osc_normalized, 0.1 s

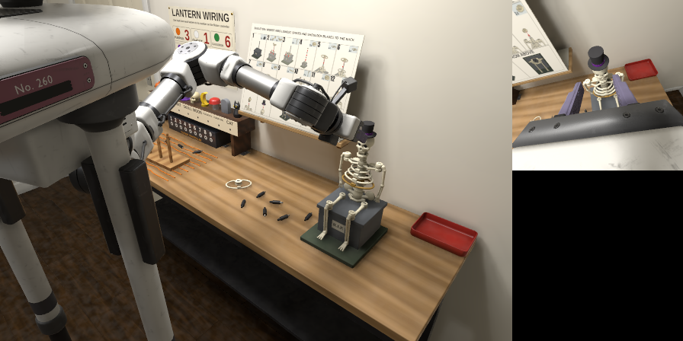R 594 -428 1124, 76 -34 -55, -40 -92 1, 54. Base. Camera -227 -495 1482, 81 31 -50, 35 -94 -2

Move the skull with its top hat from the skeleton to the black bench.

[0.000, -0.010, 0.001, 0.000, 0.000, 0.000, 0.02, 0.000, 0.000, 0.000]
